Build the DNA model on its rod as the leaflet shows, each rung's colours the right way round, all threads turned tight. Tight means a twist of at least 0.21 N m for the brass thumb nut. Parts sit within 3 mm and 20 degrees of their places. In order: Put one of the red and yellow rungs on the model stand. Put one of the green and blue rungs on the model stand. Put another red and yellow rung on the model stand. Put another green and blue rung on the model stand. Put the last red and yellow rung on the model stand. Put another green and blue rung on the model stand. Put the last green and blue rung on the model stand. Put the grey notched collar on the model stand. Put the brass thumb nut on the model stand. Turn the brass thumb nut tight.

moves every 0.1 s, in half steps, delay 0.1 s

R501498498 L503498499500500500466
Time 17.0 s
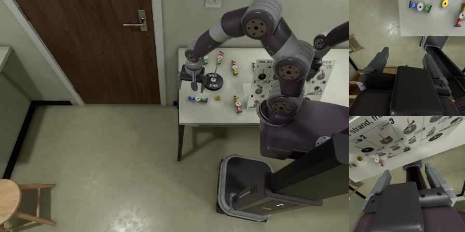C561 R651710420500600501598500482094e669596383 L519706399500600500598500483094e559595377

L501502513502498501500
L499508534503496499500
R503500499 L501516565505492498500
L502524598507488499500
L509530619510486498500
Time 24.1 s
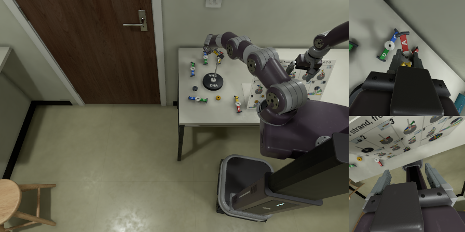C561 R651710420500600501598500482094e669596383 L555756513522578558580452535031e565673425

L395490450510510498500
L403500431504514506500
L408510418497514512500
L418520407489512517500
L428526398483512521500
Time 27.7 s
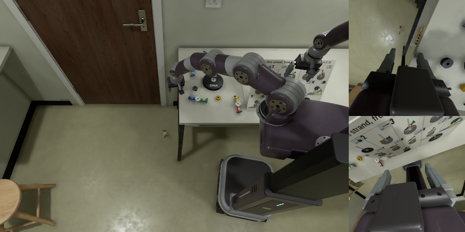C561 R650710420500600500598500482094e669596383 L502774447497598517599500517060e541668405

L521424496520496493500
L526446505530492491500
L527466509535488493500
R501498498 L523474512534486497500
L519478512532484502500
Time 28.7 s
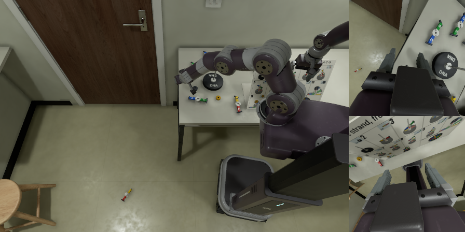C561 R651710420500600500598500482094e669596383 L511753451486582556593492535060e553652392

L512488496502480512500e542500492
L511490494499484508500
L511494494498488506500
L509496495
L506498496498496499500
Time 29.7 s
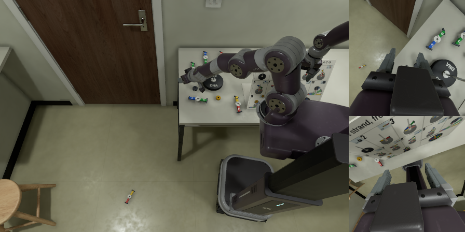C561 R651710420500600501598500482094e669596383 L514751450469580552586500551060e565652389

hold
hold
hold
hold
hold
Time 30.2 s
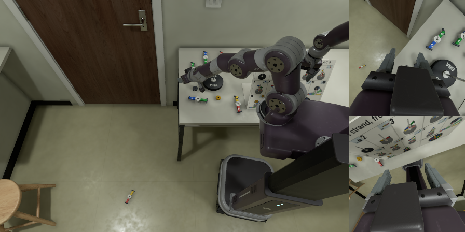C561 R651710420500600501598500482094e669596383 L514751450469580552586500551060e565652389

hold
B496507499
B488520498
B480533497
B475541496
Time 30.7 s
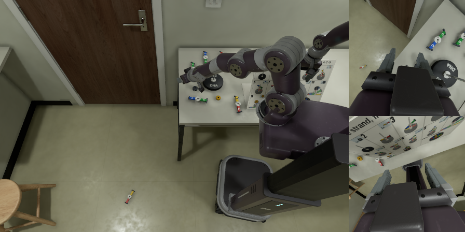C561 R649710419499600500598501481094e665596382 L512750450469580552586501551060e561652387

B474543496
B477538496
B483527497
B492513499
hold
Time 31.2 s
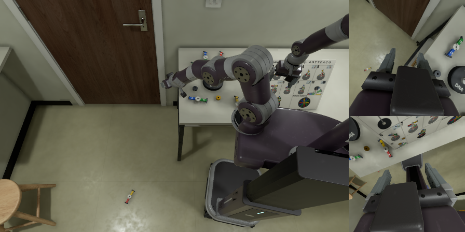C561 R624710409501600501598500480094e643596373 L488751442470580553587499550060e540652380

hold
hold
hold
hold
hold
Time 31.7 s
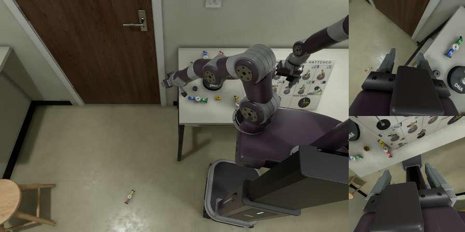C561 R626710410500600501598500480094e643596373 L490751443470580552587500550060e539652380

hold
hold
hold
L503508497490494504500
L509518493480488507500
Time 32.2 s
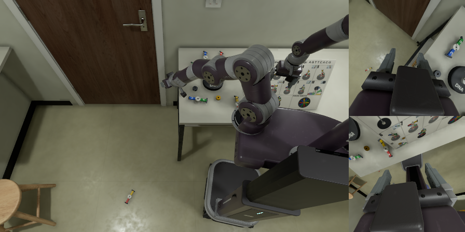C561 R626710410500600501598500480094e643596373 L490751442469580551586501550060e540652381

L513516490476484512500e523504524
L513508490476480516500
L513502490477478519500
L519496486475476525500e525496545
Re499498504 L523482481474470537500e539498552
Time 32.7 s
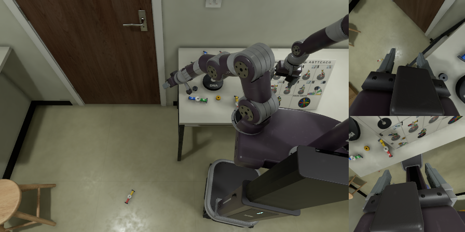C561 R626710410500600501598500480094e643596373 L493755440452583527575524562060e546653389

L524466484484470550500e553508545
L526456489500478554500e555514530
Re500500500 L522464498515494543500e539510516
Re501500498 L514498508526514515500e509508495
L511528511527528491500e488508476
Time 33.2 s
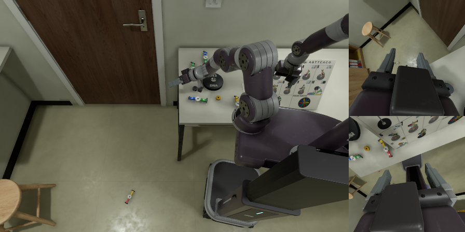C561 R626710410500600500598500480094e643596373 L498747439421560512549549572060e556654396

Re500500500 L513536510524532477500e474502473
L517534507518532471500e471498471
Re500500500 L520532504513530467500e467496474
L522528500510526465500e467498476
L522530494505524465500e465500480
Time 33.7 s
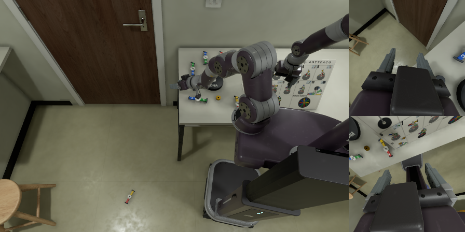C561 R625710410500600501598500480094e643596373 L502755442440567544573524564060e551654390

L519530490502520468500e464502488
L513534488498516473500e461508500
L506532491497510480500e465512507
L501528496496506488500e474514511
Re501502498 L499518502498504495500e486516507
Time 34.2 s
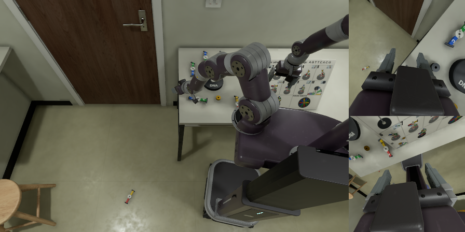C561 R626710410500600501598500480094e643596373 L505764441467578553586502551060e542655388

L499510502
L499504502
hold
hold
hold
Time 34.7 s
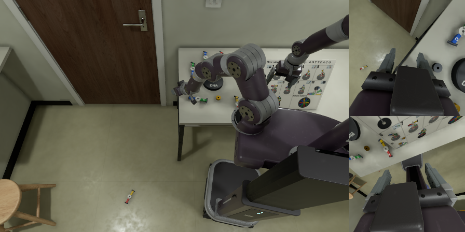C561 R626710410500600501598500480094e643596373 L505768442470580552587500550060e540658389

hold
hold
L495482496503492499500
Re499500502 L488470491505480498500e502476501
L480472481507464499500e505480504
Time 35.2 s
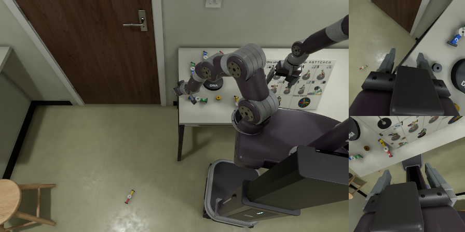C561 R626710410500600500598500480094e643596373 L504765442468579552585499553060e540655389

Re499498502 L468482472508448501500e507488509
L461492458507440503500
L459498447505436504500
L462498439502434505500
L466498435500432504500
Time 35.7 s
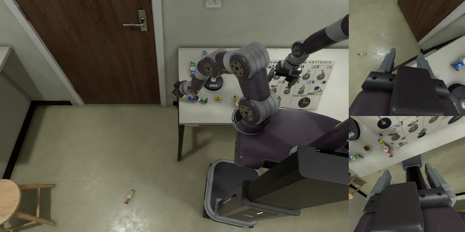C561 R626710410500600501598500480094e643596373 L494762432445576535549495587060e541654392

L468494435500434506500
L470492434500434506500
L477490435500434506500
L480490436498432506500
L483488435498432506500
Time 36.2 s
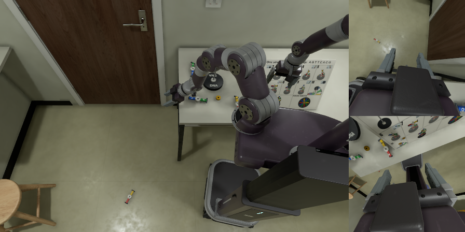C561 R626710410500600501598500480094e643596373 L486761415431573496490496599060e539654399

L487488436498434506500
L492488439497434503500
L498488441497434501500
L504488446498436499500
L510490452499438497500
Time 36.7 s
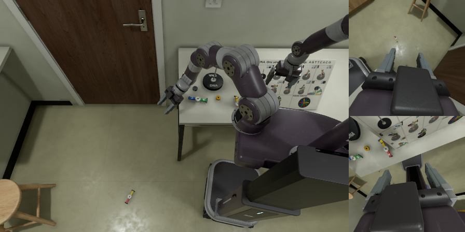C561 R626710410500600501598500480094e643596373 L484759401442571460440496580060e534654402

L512494464498450495500
L512494475498464495500
L511496483500474496500
L508496490501484498500
L505496493500492500500
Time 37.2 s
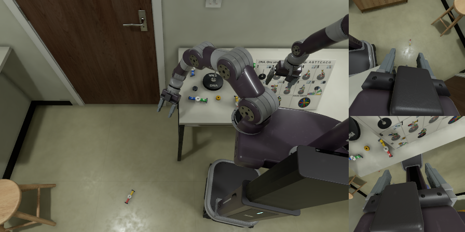C561 R626710410500600501598500480094e643596373 L486757393466572439413500549060e528655402

hold
L501498498
hold
hold
hold
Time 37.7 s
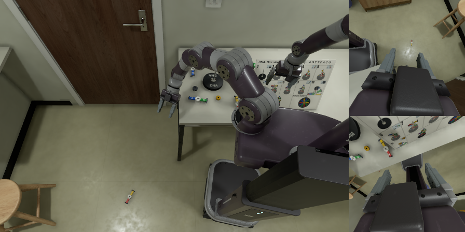C561 R626710410500600501598500480094e643596373 L487757393468572438411500546060e528656402

hold
hold
B498502500
B493506500
B485512500
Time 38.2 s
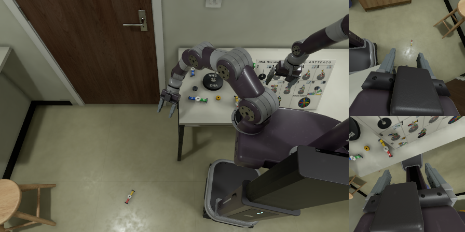C561 R625710410500600500598500480094e642596372 L486757392468572438411500546060e527656401

B476519500
B468526500
B461532499
B456536499
B452539499
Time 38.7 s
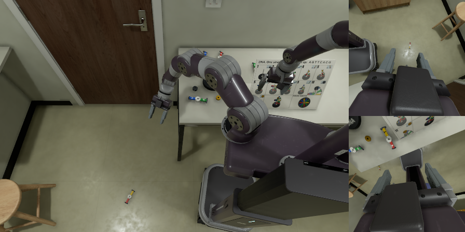C561 R612710399500600501598500480094e629596361 L473757381468572438411500546060e514656390

B450541500
B448543500
B447544500
B448543499
B450541499
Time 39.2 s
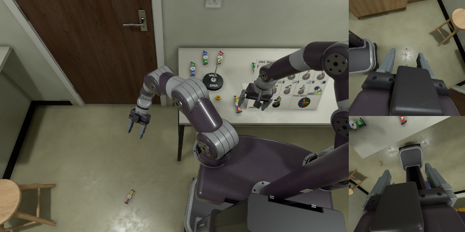C561 R582710374500600501598500480094e597596335 L443757357468572438411500546060e481656364

B453538499
B458533500
B465528500
B472523500
B479518500
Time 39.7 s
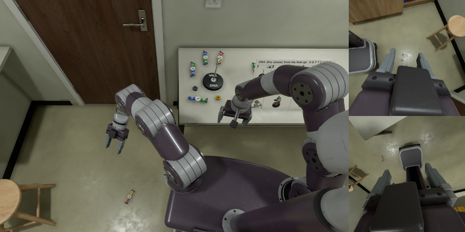C561 R559710355500600501598500479094e576596318 L421757339468572439411500546060e461655347

B487511500
hold
hold
hold
hold
